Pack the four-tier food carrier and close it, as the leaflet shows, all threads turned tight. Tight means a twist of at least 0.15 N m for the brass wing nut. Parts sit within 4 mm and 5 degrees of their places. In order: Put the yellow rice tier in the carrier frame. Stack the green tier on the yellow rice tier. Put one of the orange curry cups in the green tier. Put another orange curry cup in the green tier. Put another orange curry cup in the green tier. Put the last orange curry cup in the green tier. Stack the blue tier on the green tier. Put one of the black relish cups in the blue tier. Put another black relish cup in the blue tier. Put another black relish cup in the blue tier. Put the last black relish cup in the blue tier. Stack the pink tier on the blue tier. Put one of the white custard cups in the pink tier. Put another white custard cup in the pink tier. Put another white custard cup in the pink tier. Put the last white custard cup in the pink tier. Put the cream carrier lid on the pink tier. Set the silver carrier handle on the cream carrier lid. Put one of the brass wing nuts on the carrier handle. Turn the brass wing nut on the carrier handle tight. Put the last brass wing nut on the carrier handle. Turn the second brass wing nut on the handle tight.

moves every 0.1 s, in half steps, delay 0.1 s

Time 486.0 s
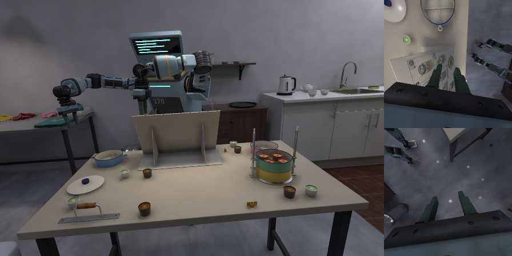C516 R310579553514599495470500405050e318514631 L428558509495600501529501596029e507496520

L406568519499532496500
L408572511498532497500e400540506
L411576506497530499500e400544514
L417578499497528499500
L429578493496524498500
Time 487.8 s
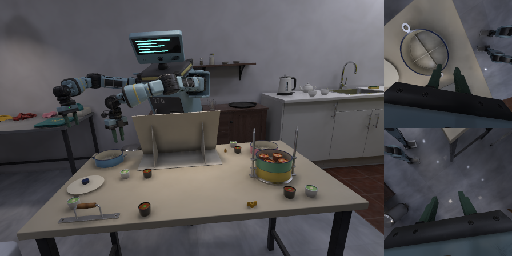C516 R310579553514599495470500405050e318514631 L394594511500600500564500577029e469522525

L499558498e488528504
L497556499e489530505
L499546498
L500534500
L501524502
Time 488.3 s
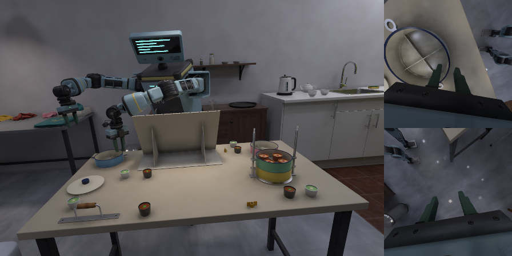C516 R310579553514599495470500405050e318514631 L394608510500600500564500577029e466529526

L500510500
L500504500
hold
hold
L500500500500500500471
hold
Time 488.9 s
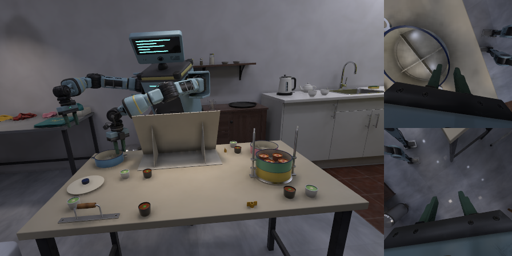C516 R310579553514599495470500405050e318514631 L394609510500600500564500577029e466530526

hold
hold
hold
hold
L500484500
